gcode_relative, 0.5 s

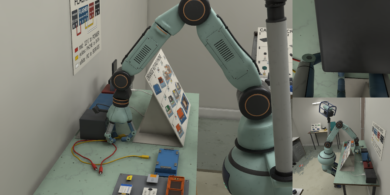R 448 -1 801, 9 0 -100, -47 -88 -5, 26, tips 0 -21 133, 18 11 133, -19 11 132. Base. Camera 179 1260 1472, 12 -93 -36, -99 -14 2

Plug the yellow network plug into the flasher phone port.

G91 G1 X7.2 Y1.6 Z-0.4 A0.4 B-0.9 C-3.3 S10.5
M100 (thumb) 0.0 6.1 0.1
M100 (index) -6.9 -4.3 0.6
M100 (middle) 6.6 -4.5 -0.1
